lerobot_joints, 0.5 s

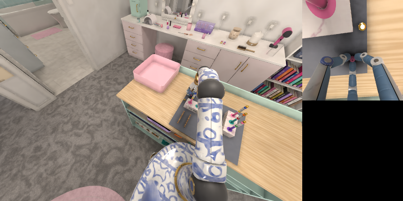R joints -29 59 -19 64 18 60 -43, 628 190 25, 1 -1 -100, 62 79 0, 12, tips 0 -14 146, 12 7 146, -13 7 146. Torso joints 504. Base. Camera -1 190 716, 47 31 -83, 55 -83 0
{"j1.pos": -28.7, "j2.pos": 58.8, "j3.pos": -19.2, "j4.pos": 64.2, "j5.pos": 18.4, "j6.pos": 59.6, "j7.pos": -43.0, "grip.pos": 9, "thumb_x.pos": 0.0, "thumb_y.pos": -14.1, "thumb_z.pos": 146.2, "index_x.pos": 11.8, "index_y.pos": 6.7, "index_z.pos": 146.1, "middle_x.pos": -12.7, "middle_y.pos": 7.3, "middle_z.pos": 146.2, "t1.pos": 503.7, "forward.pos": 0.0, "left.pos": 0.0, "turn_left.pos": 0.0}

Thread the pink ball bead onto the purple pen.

{"j1.pos": -28.7, "j2.pos": 54.0, "j3.pos": -19.6, "j4.pos": 62.6, "j5.pos": 16.7, "j6.pos": 65.6, "j7.pos": -42.5, "grip.pos": 0, "thumb_x.pos": 0.0, "thumb_y.pos": -10.3, "thumb_z.pos": 144.2, "index_x.pos": 6.3, "index_y.pos": 3.7, "index_z.pos": 143.7, "middle_x.pos": -7.7, "middle_y.pos": 4.4, "middle_z.pos": 143.2, "t1.pos": 503.7, "forward.pos": 0.0, "left.pos": -0.1, "turn_left.pos": 0.0}
